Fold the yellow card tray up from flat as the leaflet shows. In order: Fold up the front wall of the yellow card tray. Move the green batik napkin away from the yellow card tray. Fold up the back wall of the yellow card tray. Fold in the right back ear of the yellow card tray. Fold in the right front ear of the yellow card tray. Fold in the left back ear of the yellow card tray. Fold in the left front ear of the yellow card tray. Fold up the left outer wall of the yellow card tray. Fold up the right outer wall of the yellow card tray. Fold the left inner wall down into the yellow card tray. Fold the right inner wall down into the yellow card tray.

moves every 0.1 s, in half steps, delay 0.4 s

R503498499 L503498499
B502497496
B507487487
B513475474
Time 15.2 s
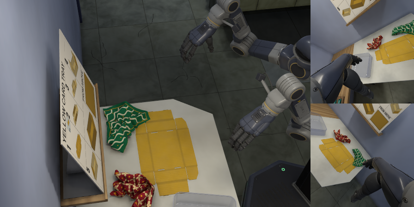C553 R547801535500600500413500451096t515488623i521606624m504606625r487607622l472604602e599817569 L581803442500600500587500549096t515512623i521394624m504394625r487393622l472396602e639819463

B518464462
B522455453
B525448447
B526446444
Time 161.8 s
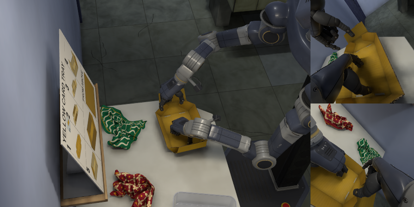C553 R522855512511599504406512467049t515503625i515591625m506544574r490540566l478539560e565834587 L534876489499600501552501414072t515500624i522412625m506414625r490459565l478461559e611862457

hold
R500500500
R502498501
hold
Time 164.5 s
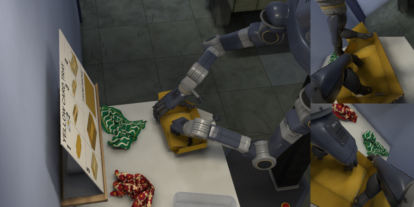C553 R527869513511599504406512468096t515464606i521631606m504630608r487631604l469625583e572842588 L534876489499600501552501414072t515500624i522412625m506414625r490459565l478461559e611862457

R529516507493500522500
R513530502496500509500e541518514
R489528495
R466514490
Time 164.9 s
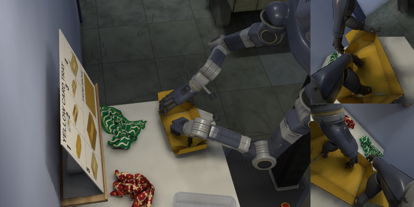C553 R533866515495600498405495468096t515464606i521630607m504630608r487631604l469625583e579846592 L534876489499600501552501414072t515500624i523412625m506414625r490459565l478461559e611861457

R455498488
R453490488
R463500490503500492500
R477514495506500480500
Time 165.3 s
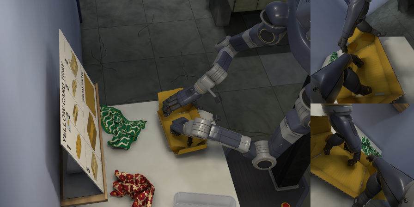C553 R533870514488599496406487468096t515463606i521630607m504630608r487631604l469625583e587850595 L534876489499600500552501414072t515500624i522412625m506414625r490459565l478461559e611861457

R489518498508500477500
R494520498507500478500t500502502i500499501m500499501r500499501l501499501
R500514500504500486500t500503503r500494506l502495506
R508506503501500498500t500508506i500495503m500498501e501500506
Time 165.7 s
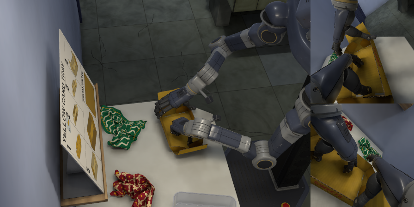C553 R527869512494600498406493468096t515463605i521630607m504630608r487631604l469625583e580847592 L534876489499600500552501414072t515500624i523412625m506414625r490459565l478461559e611861457

R514498504497500508500t499509507i500494504m500498501
R517492504497500512500t499504503i500497502m500499500r500498501
R512494503498500511500
R506498502498500506500t500501501i499499501m500499501r500498501
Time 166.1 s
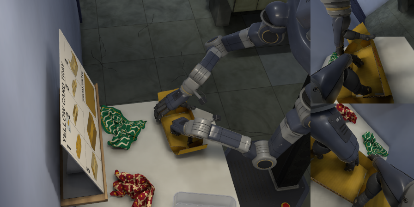C553 R527871513506600502406507468096t516464606i521630607m504629609r487627609l470621588e575844590 L534876489499600500552501414072t515500624i523412625m506414625r490459565l478461559e611862457

hold
Rl500499501
Ri500498501m500499501r500498501l501498502 Lt500494500i501501500m501498500
L507502500t501485500i501506500m501502500r500500499l501500499
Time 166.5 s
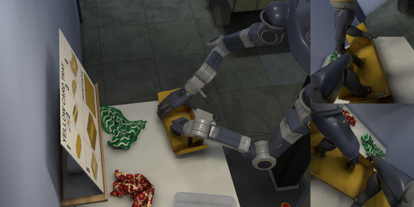C553 R529870513500600500405500468096t515467609i521627609m504628609r487625610l471620589e578846592 L534876489499600501552501414072t515500624i523412625m506414625r490459565l478461559e611862457

Rt500500499i500499501 L507458500t501472499i500512500m500508500r500500497l501500498
L505412496505502503500t502464495i499518499m500515498
Rt500501501r500501500 L508392488507504504500t502467492i499519498m500518497r500500497l501500497
Rt500501501m500501500 L512400477513506506500t499505501i501501500m500501501r500500503l500500502
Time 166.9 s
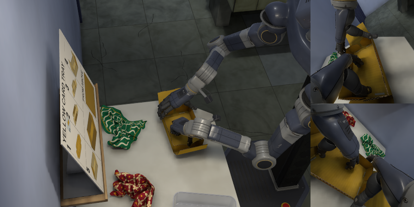C553 R530870513500600500405500468096t515468610i521626610m504627611r487624611l471619591e578846592 L534876489499600500552501414072t514499624i523411625m506413624r490459565l478461559e611862457

Rr501500500 L513410468521510509500t499513504i501500501m500501502
Rt499500500r500499500 L517436449527514510500t499510504i501499501
Ri501500500 L522470422527514510500t501488498i500508499m500507499r500500499l500500499
L526496405527514510500t500499500i500501500m500501500r500500501l500500501e526508457
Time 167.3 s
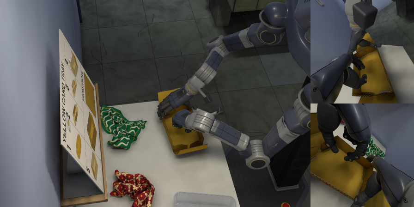C553 R529870514500600500405500468096t516467609i521626610m504627611r487624611l472618591e578846592 L536855487497600506549507413015t516461620i523432624m506430623r490460563l479461556e603858456

L527508400527514510500t499506501m500501501r500500501e533506442
Rr500501500 L525510399527514510500e534502436
Ri499500500 L527510400526514512500t500506501e530498436
L524524411519510508500e532496440
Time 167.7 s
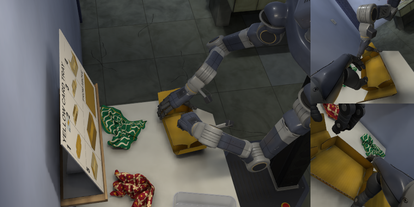C553 R529870513500600500405500468096t515467609i521626610m504627611r487623611l472618591e578846592 L539847475491597523540525412021t516467623i523433624m506430624r490460565l479461558e602857452

Rr500499500 L520542425e538496449
L513566454e542502465
L506588487e545510486
L496572528500500500500e531514508
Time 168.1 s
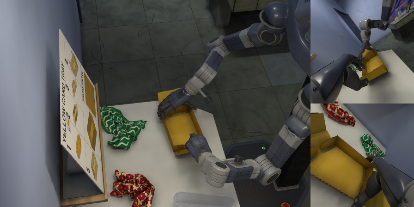C553 R529870513500600500405500468096t515467609i521627610m504627611r487624611l472618591e579846592 L545849454486589543528545415031t515476624i523430625m506430626r490460566l479461560e610858439

Rr500501500 L485524564
L480488582
R502500501 L481472581
Rr500499500 L482474572
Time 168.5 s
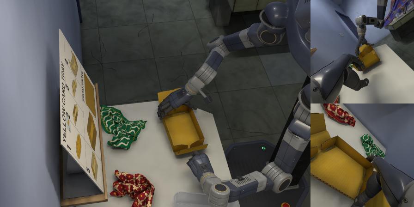C553 R529870513500600500405500468096t515467609i521627610m504627611r487624610l472618591e578846592 L547864447487588545527547416032t515477624i523430625m506430626r490460566l479461560e619859432

L483484567
L486498558
L491510544
Rr500501500 L494518532
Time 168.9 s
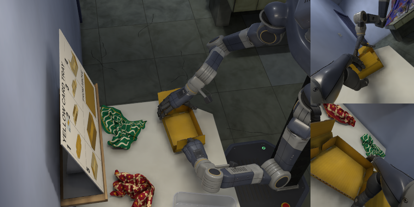C553 R529870513500600500405500468096t515467609i521627610m504627611r487625610l472618591e578846592 L542862463487588545527547416032t515477624i523430625m506430626r490460566l479461560e619860436

Ri501500500 L496524524
L498524518492500497500
Rt501500500r500499500 L498520513478500493500t500498500m501500500
L499518509471500493500m500501500
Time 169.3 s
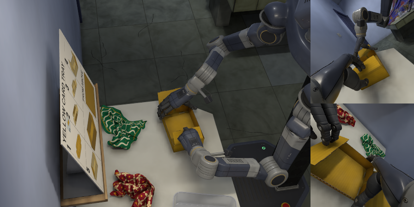C553 R529870513500600500405500468096t515467609i520627610m504627611r487624610l472618591e578846592 L539862474486588545527547416031t515477624i523430625m506431625r490460566l479461560e618861439

L499518504469500492500t500492499i500503500m500504499r500500498l500500499
L502518501470500490500t500492498l500500498
Rr500501500 L502518497474500493500m500504499r500500497
L503516492483502496500t500495499i500502500m500503500l501500498
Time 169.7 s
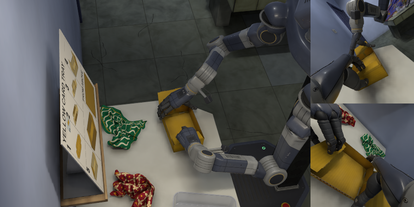C553 R529870513500600500405500468096t515466609i521627609m504627611r487624610l472618591e578846592 L538867478489593536528537412031t515476625i523430625m506430625r490460566l479461560e617861440

L504510491494506498500t500496499i500502499m500503499r500500498
Rr500499500 L503506492498506499500t501495499i500503499l500500498
Lt501494499i500503499m500504499r500499498
L501498498t501494499i499503500
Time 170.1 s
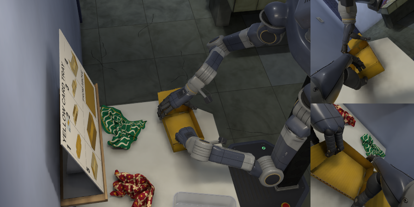C553 R529870513500600500405500468096t515466609i521627609m504627611r487625610l472618591e578846592 L538871477495599516530517406021t515469623i523433625m506434624r490460564l478461558e613859438

Lt500494498i499504499m500505499l500499499
Rr500501500 Lt500493498i499505499m500506499
L503496499t500491497i500506498m499507498r500500499
Lt501490497l501500499
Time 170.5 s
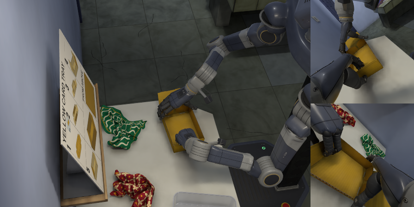C553 R529870513500600500405500468096t516466609i522627609m504627611r487624610l472618591e578846592 L538872475496599515527515405015t516465622i524435624m506435624r490459562l478461556e613858438

Rr500499500 L502496501t501489497i500506499m499507498
Lt501488496m500507497r499500499
L502496501t501487496i499506499m500508497l500500499
Lt502485495i499507498m500509496r500499499
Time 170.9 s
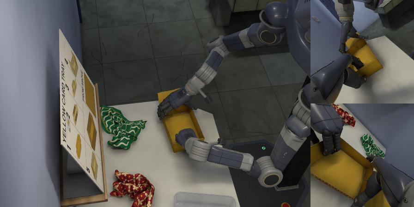C553 R529870513500600500405500468096t516466609i522627609m504627611r487625610l472618591e578846592 L539872475497599515527515405012t515464622i523437624m506437624r490459561l478460555e612858438

Rr500501500 Lt502485494i499508497m500510496r500499499
Lt502484494i499509497r500499499
Lt502483493m499510495r500500499l500499499
Rr500499500 Lt502482493i498509497m499511495r500500499
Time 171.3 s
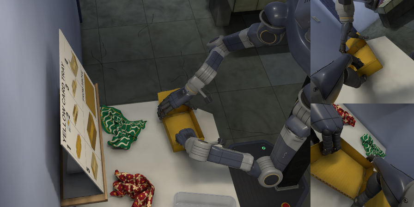C553 R529870513500600500405500468096t515466609i521627609m504627611r487624610l472618591e578846592 L539872475497599515527515405009t515462622i523438624m506438624r490459560l479460554e612858437

Lt502481492i498510497m499511495r500500499
Lt502480492m499512495r500500499
Rr500501500 Lt503479491i499511497m499512495r500500499
L502496501t503478490i499511496m499513494l500500499
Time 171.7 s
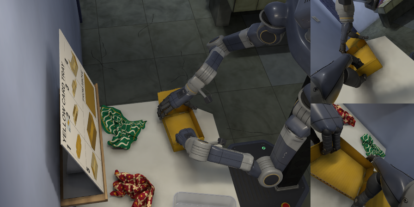C553 R529870513500600500405500468096t515466608i521627609m504627611r487625610l472618591e578846592 L539872475496599515527515405006t516461622i524440624m506440624r490458559l478459553e612858437

L502494501t503477489i498512495m500514493r500500499
Rr500499500 Lt503476489i498512495m500514493
L502496501t503475488i498512495r500500499
hold
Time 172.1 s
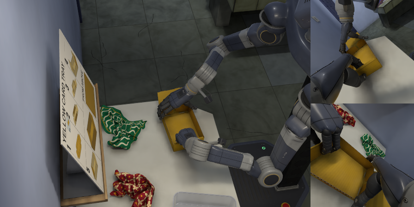C553 R529870513500600500405500468096t515466608i521627609m504627611r487625610l472618591e578846592 L539872475496599515527515405003t515459622i523441624m505441624r490458558l478459553e612858437

Rr501501500 Lt503474487i498513495m499514492r500500499
hold
hold
Rr500499500
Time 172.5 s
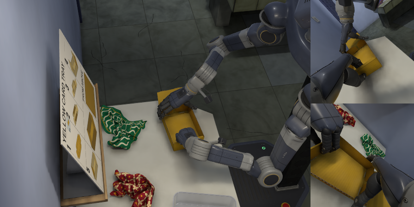C553 R529870513500600500405500468096t515466608i521627609m504627611r487625610l472618591e578846592 L539871475496599514527515405000t515458622i523443624m506443624r490457558l478459552e612858437

Rr500499501
L500504500t503476488i498511495r500500498l500499499
L502512501t503478489m498513492
Rr500498501 L502516501
L503516499t502479490i498510496m498512493
L503518499l501500500
L503526499t502480491
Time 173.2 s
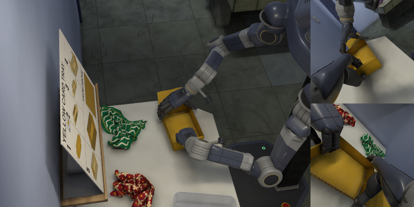C553 R529870513500600500405500468096t515466608i521627609m504627611r488625610l472618591e578846592 L538872475496599515527515405000t516458622i523443624m507443624r490457557l478458551e612858438

L503532499m498510495
L503540499
L503542499
hold
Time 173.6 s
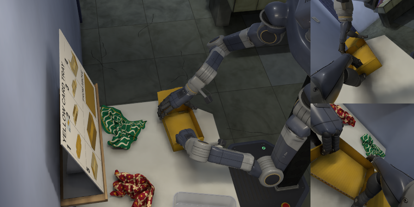C553 R529870513500600500405500468096t515466609i521627609m504627611r488625610l472618591e578846592 L538873475495599515526516405000t516458622i523443624m507443624r490457556l478458551e613859438

hold
hold
hold
hold
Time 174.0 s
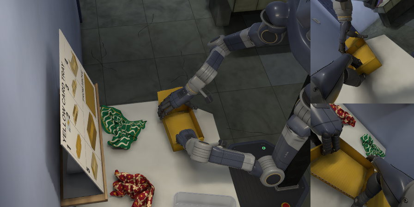C553 R530870513500600500405500468096t515466609i521628609m504627611r488625610l472618591e578846592 L538873475493599515526516405000t516458622i523443624m505443624r490456556l478458551e614859438

hold
hold
hold
hold
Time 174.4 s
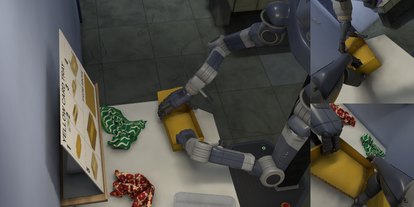C553 R530870513500600500405500468096t515466609i521628609m504627611r488625610l472618591e578846592 L538874475493599515526516405000t516458622i523442624m505443624r490456556l478458551e613859438

hold
hold
hold
L502528501t501487495i499507498m500507497r500501500
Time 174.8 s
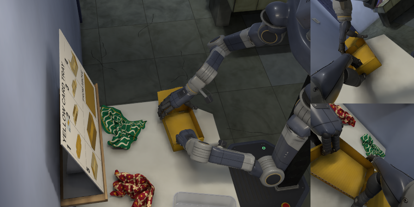C553 R530870513500600500405500468096t515466609i521628609m504627611r488625610l472618591e578846592 L538874475494599515526516405000t516458622i523442624m505443624r490456556l478458551e613859438

L502518501t500497499i500502499m500502499r500500501
L502508501t500501500i500499500m500499500r500499500
L502494501t500502500i500498500m500498500r500499500e498496492
L501456498t500503500i500497500m500497500r500501500
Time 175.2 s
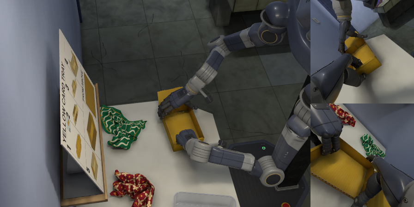C553 R530870513500600500405500468096t515466609i521628609m504627611r488625610l472618591e578846592 L538874475494599515526516405000t516458622i523442624m505443624r490456556l478458551e613859438

L501420506t500499500i500500499m500500499r500501500
L495420533492490497500t500507501i500494500m500494500r500501501l500501501
L487446561484480495500t500518502i500485501m500485501r500502503l500500503
Rm500501499r500504496l499505495 L482494572483478494500t500522502i500483501m501482501r500504505l500501504
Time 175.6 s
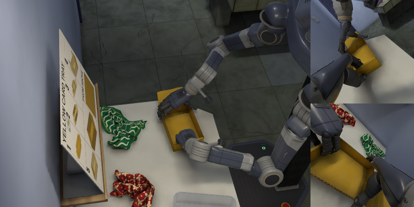C553 R529870513500600500405500468096t515466609i521627609m504627611r488624611l472618591e578846592 L538873475496599514527515405004t516460622i523440625m505441625r490455556l478458551e613859437

Rr500505495l498506494 L484538566484480495500t500518501i500488500r500501504l501503504
L492566538492486497500i500494500r500500504l501502505
Rm500499500r500501500l501496504 L501576513r500500504l500500503
Rr500501500 L503566499r500500502l500500503
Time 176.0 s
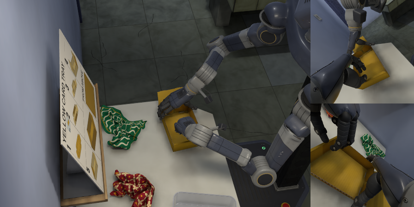C553 R529870513500600500405500468096t515466609i521627609m504627611r488624611l472618591e578846592 L537859482497600509534509406018t516467623i524434625m505434625r490457557l478458552e604854436

L502546497r500500502
Rm500501500l498506493 L503528499r500500502
L503522499t499500500
Rm500500501r500499500l500501499 L503526499r500501501
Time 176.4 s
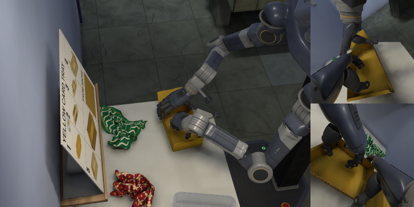C553 R529870513500600500405500468096t515466609i521627609m504628610r488628606l470621588e578846592 L534870491500600502544501410048t515485624i524421625m506421625r490459563l479460558e605856440

Rt500499499i500501499m500500499r500500499l499503496 L503532499t499500501
Rm500500499
Rr500501500l499504496 Lm500499500
Ri499500500l499503496
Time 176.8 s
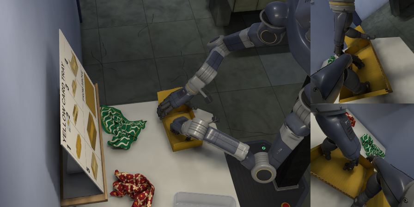C553 R530870513500600500405500468096t515466609i521627609m504628610r488629606l471620590e579846592 L534875490499600502544502410050t515486624i524421625m506421625r490459566l478461559e608857441

Rl499503496
R498498499t500498498i500501498m500502498r500502498l499504495 L504532498t499499502
R498490499l499503496 Lm500498501
R500476500i500501499m500502499l499503496 Li500499501m500499501
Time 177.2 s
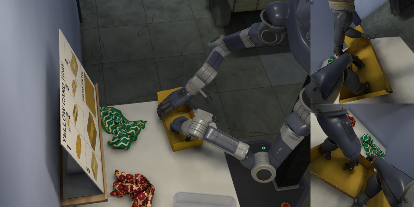C553 R530870513500600500405500468096t515466608i522628608m504628610r488629606l471621589e579846592 L534875490499600501544501410050t515486624i524421625m506421625r490460566l478461559e607857441

R500442500i500501500 L504534498503502499500t498499501i500499500
R498410499500498500500e452458493
R493412503496482502500e466460512 Lt498499500
R491432511493464507500e497476534
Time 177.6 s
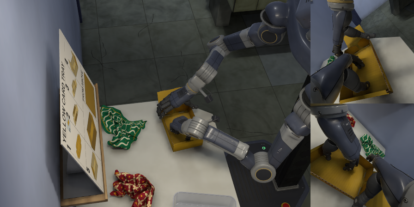C553 R530868513500600500405500468096t515464606i521629607m504630608r488631604l470623586e578846592 L534875491500600500544500410050t516486625i524421625m506420625r490460566l478461559e607857441

R490456520488446511500e529494555 Li500501500
R489474524485434512500 Lt497499500
R490486530484428514500
R489490531483428515500
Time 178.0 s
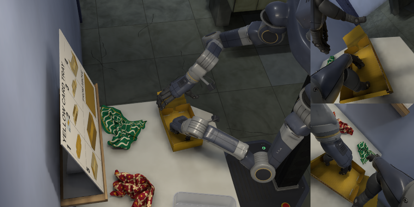C553 R529852514498600498409497459096t515464606i521630607m504631608r488631604l470623586e571839592 L534875491500600500544500410051t516486625i524420625m506420625r490460566l478461559e607857441

R488492533483428515500 Lt497498500
R489492531484432514500
R492496519490458508500
R497500505496486502500
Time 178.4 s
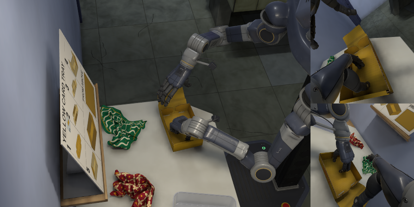C553 R527846519492599485440484422096t515464606i521630607m504631608r488631604l470623586e579839603 L534875491500600500544500410051t516487625i524421625m506421625r490460566l478461559e607857441

R499502497500498500500 Lt497497500
hold
hold
Rt500502502i500497503m500499501r500498501
